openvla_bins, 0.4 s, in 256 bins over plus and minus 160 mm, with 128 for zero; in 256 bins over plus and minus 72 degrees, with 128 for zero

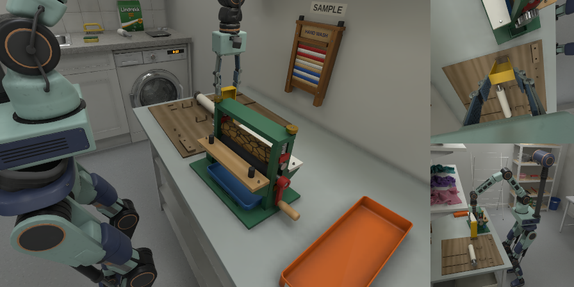R 42 -198 839, -1 82 57, -88 26 -40, 59. Base. Camera 519, 1 -83 -56

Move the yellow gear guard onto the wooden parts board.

127 141 138 128 128 128 89 128 128 128
